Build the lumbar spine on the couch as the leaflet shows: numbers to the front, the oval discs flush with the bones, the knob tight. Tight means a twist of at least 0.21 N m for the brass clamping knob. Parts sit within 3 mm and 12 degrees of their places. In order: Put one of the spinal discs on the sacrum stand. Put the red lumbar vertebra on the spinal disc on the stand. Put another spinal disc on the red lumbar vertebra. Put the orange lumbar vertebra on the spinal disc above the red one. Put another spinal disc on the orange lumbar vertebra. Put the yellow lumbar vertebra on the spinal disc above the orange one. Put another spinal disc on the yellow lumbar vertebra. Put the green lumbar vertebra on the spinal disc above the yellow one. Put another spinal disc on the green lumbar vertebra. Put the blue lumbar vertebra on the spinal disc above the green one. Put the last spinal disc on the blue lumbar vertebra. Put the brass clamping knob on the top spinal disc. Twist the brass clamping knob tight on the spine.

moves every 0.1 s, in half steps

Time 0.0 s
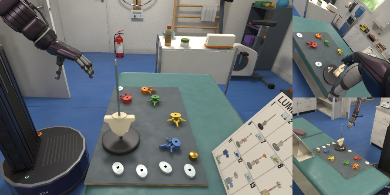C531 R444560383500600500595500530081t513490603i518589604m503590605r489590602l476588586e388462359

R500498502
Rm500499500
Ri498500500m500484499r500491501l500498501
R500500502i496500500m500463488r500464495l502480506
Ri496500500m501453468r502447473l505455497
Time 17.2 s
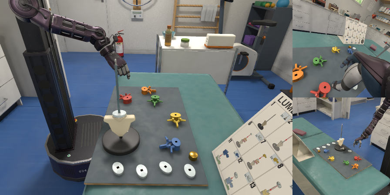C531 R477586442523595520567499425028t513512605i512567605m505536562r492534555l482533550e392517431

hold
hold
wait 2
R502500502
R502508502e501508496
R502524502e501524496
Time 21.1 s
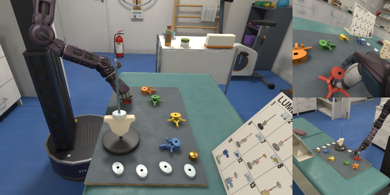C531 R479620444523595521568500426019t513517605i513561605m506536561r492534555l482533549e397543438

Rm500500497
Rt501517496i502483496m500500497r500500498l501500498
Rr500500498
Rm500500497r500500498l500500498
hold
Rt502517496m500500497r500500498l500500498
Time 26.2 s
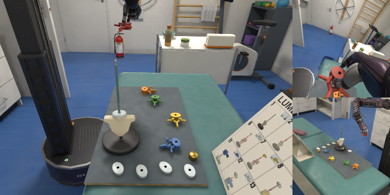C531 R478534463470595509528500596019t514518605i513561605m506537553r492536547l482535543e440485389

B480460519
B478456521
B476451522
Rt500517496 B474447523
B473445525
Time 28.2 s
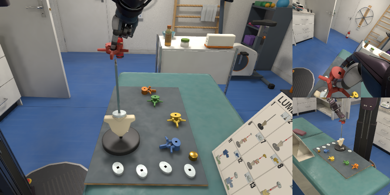C531 R478534379469595498495500600019t513518605i513561605m506537553r492536547l482535543e466485298

B494488506
B497494503
hold
hold
hold
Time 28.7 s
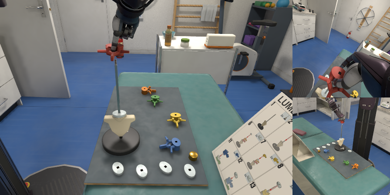C531 R479534377469595498493500600019t513518605i513561605m506537553r492536547l482535543e468485295

hold
R500506500500494500500
R498514500500490500500
R498524502500492500500
R498530502500494500500
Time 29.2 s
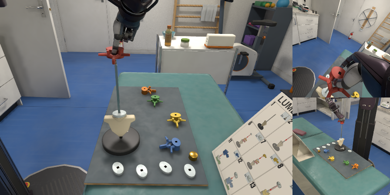C531 R479536376469595497489500599019t513518605i513561605m506537553r492536547l482535543e468487296

R500534502
R500542500
R498562502
R498582502
R500596502
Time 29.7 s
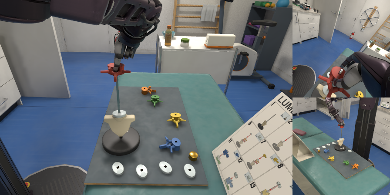C531 R479551376469595496487500599019t513518605i513561605m506537553r492536547l482535543e468495298

R500604502
R498604502
R498602502
R500594502
R500580502
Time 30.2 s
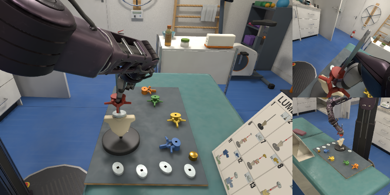C531 R479575376468595496487500599019t513518605i513561605m506537553r492536547l482535543e465510304

R498556502
R498532502t501513497i501488497
R500514502t500504499i500496499
Rt500499500i500501500
Rt500497500i500503500
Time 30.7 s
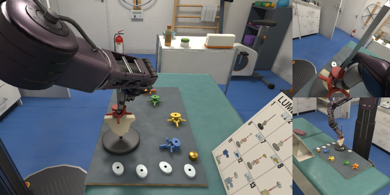C531 R479586376469595496487500599021t513516605i513562605m506537553r492536547l482535543e464515307

Rt500496500i500504500
hold
Ri500501500
hold
hold
hold
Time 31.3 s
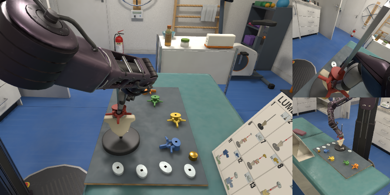C531 R479586376469595496487500599026t513513604i513565605m506537553r492536547l482535543e464515307

R498484502
R502468502
R524456504t500499500m500499503r500499502l500499501
R546456506t500497500i500503500m500499506r500499505l500498504
R560462505500508502500t500498500m500499506r500499504l500499503
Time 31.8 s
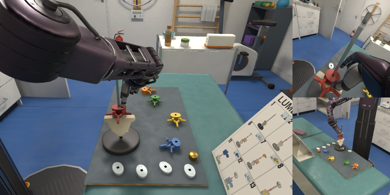C531 R483578377469595496487500599027t513512605i513566605m506536556r492535549l482534544e466512307

R557476500500516502500m500500505l501498503
R548496480499526504500m500500504r500500502l501498503
R537516456499532506500
R526534434501538508500
R515548419501538506500r500500502l500500501e476492467
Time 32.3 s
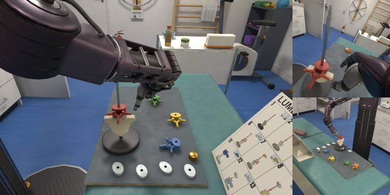C531 R495579369464593504511500599029t513511605i513568605m506536562r492534553l482532548e466511305

R503558415501540506500
R493560415501540506500l500501501
R481562425501538506500r500500501
R473560434501538504500
R469556449503538505500l500500501
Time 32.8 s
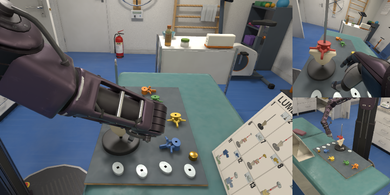C531 R493594350463591518544500590029t513511605i513568605m506536562r492534555l482533550e456512298

R465554459503540505500
R462552473502540502500
R461548481502540502500
R466546488502538502500
R473544491502534502500
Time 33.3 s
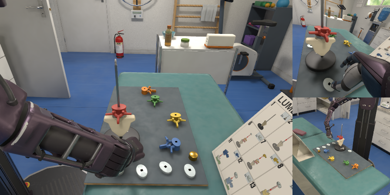C531 R485607342469589533572500569029t513511605i513568605m506536562r492534555l482532550e443519294

R485536493502526502500
R493526495502518502500
R496512497
R498504500500504500500
hold
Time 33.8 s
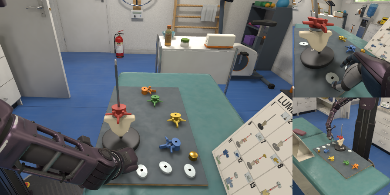C531 R483613341473588538582500558029t513511605i513568605m506536562r492534555l482532550e437524296

hold
hold
R497508508500502500500
R492520513500504500500
R489534516500508500500
R489542516498510500500
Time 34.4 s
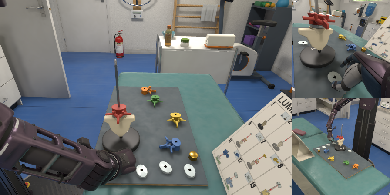C531 R481617342474588540583500555029t513511605i513568605m506536562r492534555l482532550e435527299

R494538513
R497530508
R500516502
hold
hold
Rt499505500i500495500
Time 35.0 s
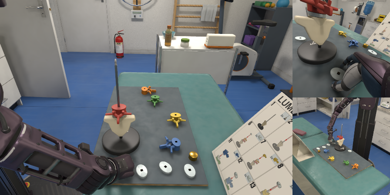C531 R480623344475588540585500553029t513511605i513568605m506536562r492534555l482532550e434533304

R500500502
Ri500495500
Rt499505500i500496500
Ri500496500
Rt499505500i500496500
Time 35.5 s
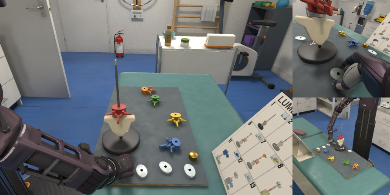C531 R480623344475588539585500553022t513514605i513561605m506536562r492534555l482532550e434533304

Rt499505499i500496500
Rt499506499i500496500
Rt500505499i501498499
Rt500509498i501492498m500500498r500500499l500501498
Rt501514497i502488497m500500497r500500497l501500498
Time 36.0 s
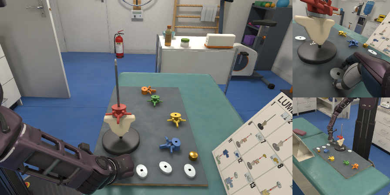C531 R480623344475588539585500553019t513516604i513559605m506536561r492534554l482533549e434533304

Rt500509499i500492499l501500498
Rt500506499i500494499m500500497l501500498
Rm500500497r499500498l500500498
Ri501494499r499500498l500500498
Rm500500498r500500498l500500498
Rm500501498r500501498
Rl500501499
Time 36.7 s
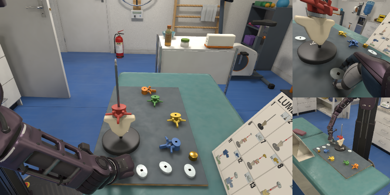C531 R480623344475588540585500553019t513516604i513559605m506537556r492535550l482533545e434533304

R498498502
R500486502
R502466502
R511438506500490500500
R520416512500478502500t501507499l500501499
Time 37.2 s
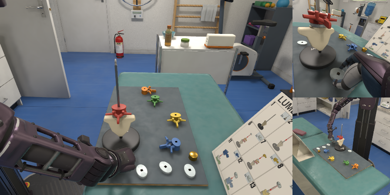C531 R482614344474589538583500556019t513516604i513559605m506537555r492535549l482534545e435527298

R531404522500468502500t501509499i501492498m500500499r500501499
R539400530499462504500t501511499i501490498m500500498l500501499
R542396536499460504500t501512498i501489497r500501498e583420489
R538396537497460504500t501513498i502487497l500500499
R529394540499460504500t501515497i502486496
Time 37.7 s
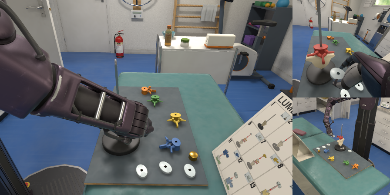C531 R491588352461588525559503580019t513517605i513559605m506537553r492536547l481535543e454507293

R523392541500460502500
R515390541500460502500
R506390544500462500500
R496390546500462500500
R487392548502462500500
